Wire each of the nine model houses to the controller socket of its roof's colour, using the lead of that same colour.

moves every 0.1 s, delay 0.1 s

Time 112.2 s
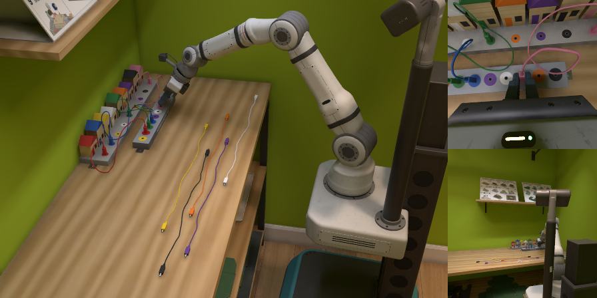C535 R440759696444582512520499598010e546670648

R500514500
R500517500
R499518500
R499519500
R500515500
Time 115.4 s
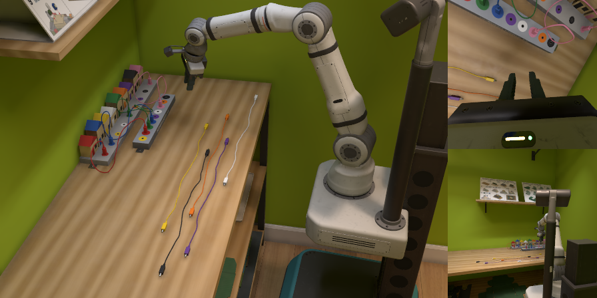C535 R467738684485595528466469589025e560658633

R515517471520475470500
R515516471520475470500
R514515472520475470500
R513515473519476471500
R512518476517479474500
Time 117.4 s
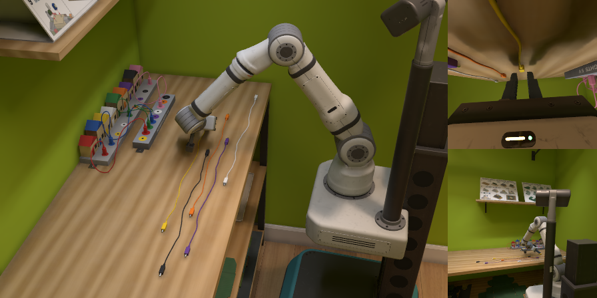C535 R481765669516557580402499520018e540668619

R501511506
R501507503
hold
hold
R500504501500500500482
hold
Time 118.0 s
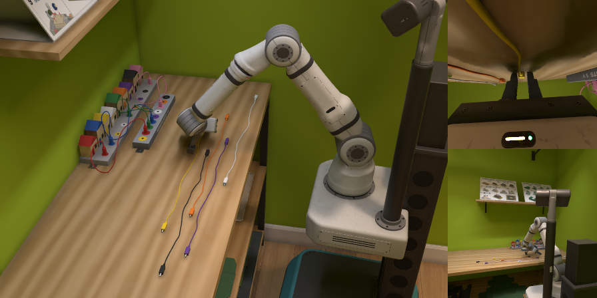C535 R481768671516557580402499520018e539669621

hold
hold
R498504501
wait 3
R498499501
R498493500499500501500
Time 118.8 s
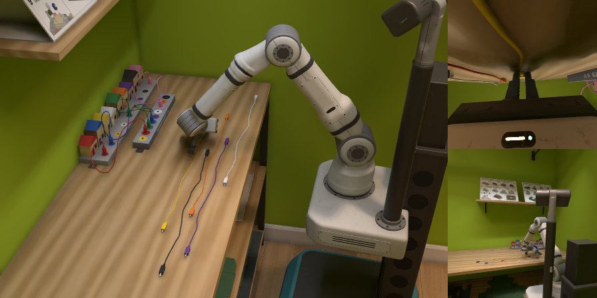C535 R482768671517557581402500520010e538669621

R496481499497502503500
R494470496495505506500
R486464493491511513500
R477461490487516519500
R469459488483521524500
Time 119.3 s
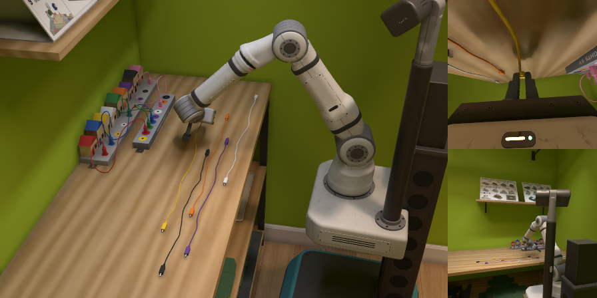C535 R478758670517564575404492528010e544665621

R464460487481523528500
R461462486480524529500
R459464485480524529500
R455469485480524529500
R449475484480525530500
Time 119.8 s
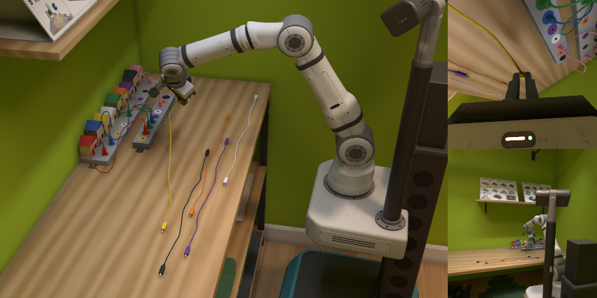C535 R460738663505589546434468568010e547663624

R444483483480525530500
R441489483480525530500
R441495484480525530500
R445501486481524529500
R451514490483521526500
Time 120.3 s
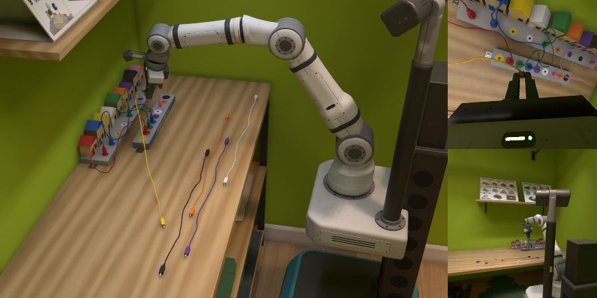C535 R432730655470594519487476596010e542667628

R456528495485518522500
R464544500489513516500
R471552503494508510500
R480550503498503505500
R486541502
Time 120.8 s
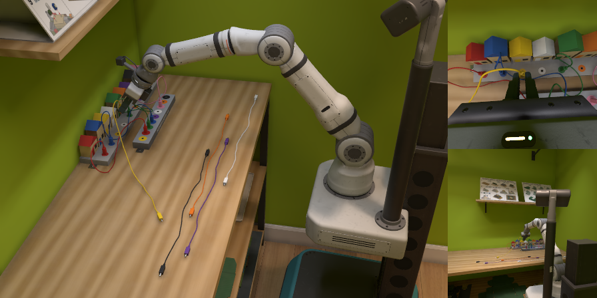C535 R412744654444582511519499598010e534674630

R493528501500500500500
R497516500
R500507500
hold
hold
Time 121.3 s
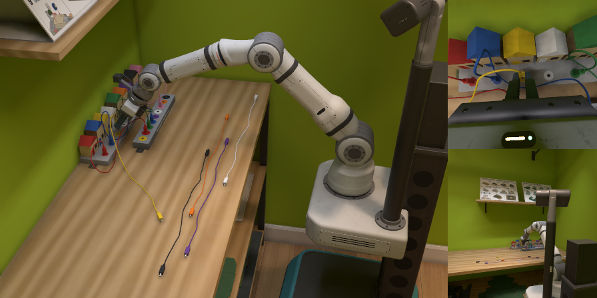C535 R408757654443582511520500598010e528679631

R500500500
hold
R500501500
R500504500
R500507499
R500508499
R500507500
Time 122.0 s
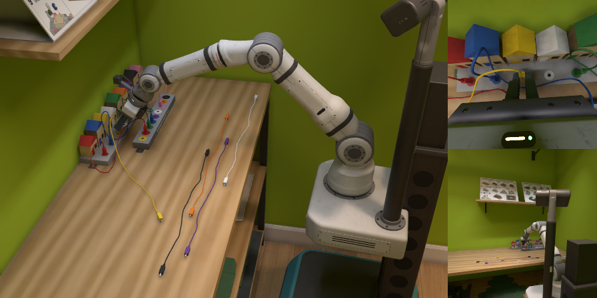C535 R408758654444582511520500598010e528679631

R500506500
R500507500
R500509500
R500512500
R500516500
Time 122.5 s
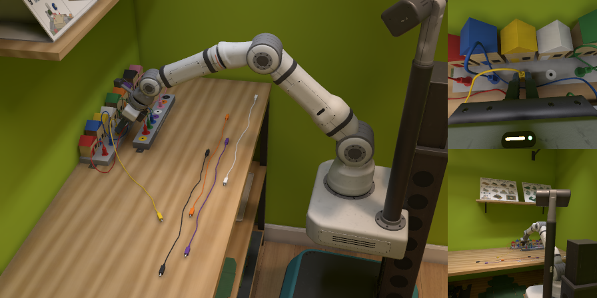C535 R408761654443581512520500598010e527680631

R500520500
R499520500
R499519500
hold
hold
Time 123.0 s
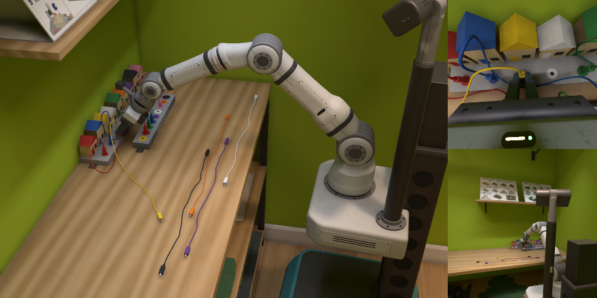C535 R408763654441580512520500598010e527680631

hold
R500512500
R500506500
R500502500
R500499500
R500498500
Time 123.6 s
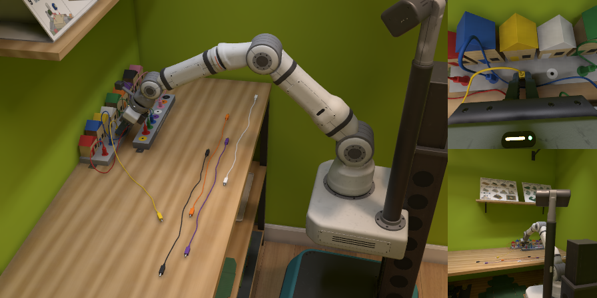C535 R408763654443581512520500598010e527680631

hold
hold
R500499500500500500512
R500500500
hold
R501499500
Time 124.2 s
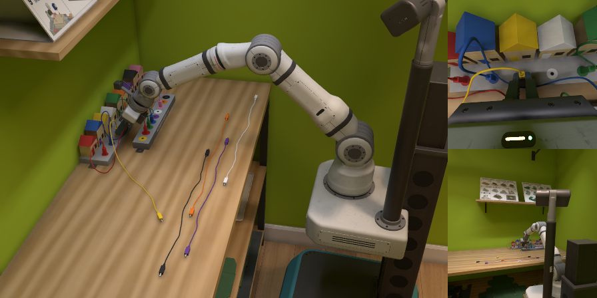C535 R408763654444582511520500598011e527681631

R503496500
R507490499
R515479497
R523468495
R532455494
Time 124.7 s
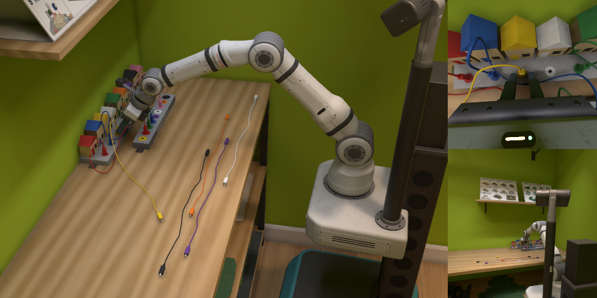C535 R410759654444582511520500598022e530677631

R538448492498501498503
R540447488494504493500
R539453481490507488500
R533468466486511481500
R528481451482513476500
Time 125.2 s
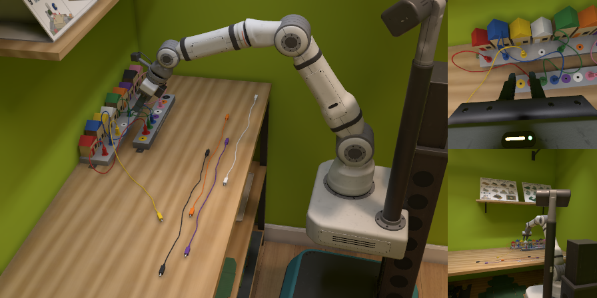C535 R428735648450586508525505597025e547664627

R521495436479515473500
R517503427477516471500
R515506420476517470500
R514507417476517470500
R513509419476516470500
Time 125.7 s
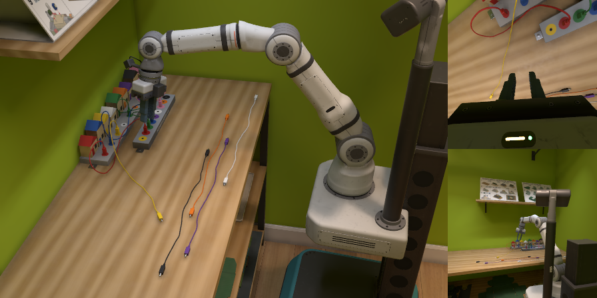C535 R439731613495598478558520579025e534673620

R512513423477516471500
R511523429477516471500
R510531434477516472500
R508539442478514474500
R506544451481512477500
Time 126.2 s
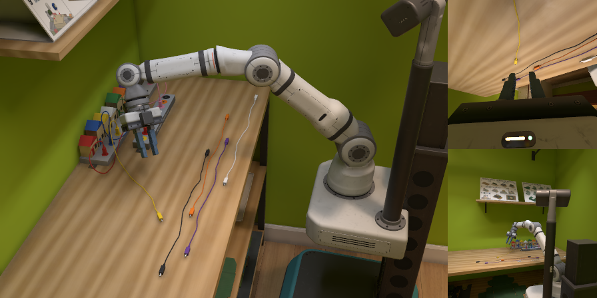C535 R445740580525579444583513554025e523683616

R505543464487509484500
R504539475492506490500
R503527486496503495500
R502518493498502498500
R500508498
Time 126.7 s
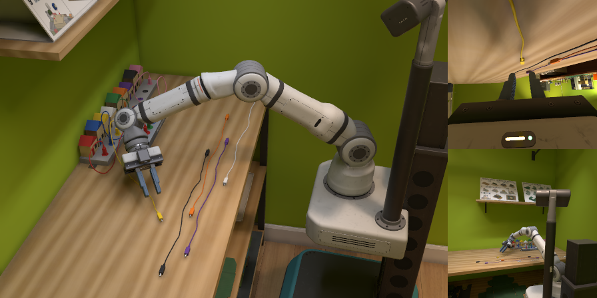C535 R447759563533558425591500541025e515693613

hold
R500500500
hold
hold
R503502495500500500493
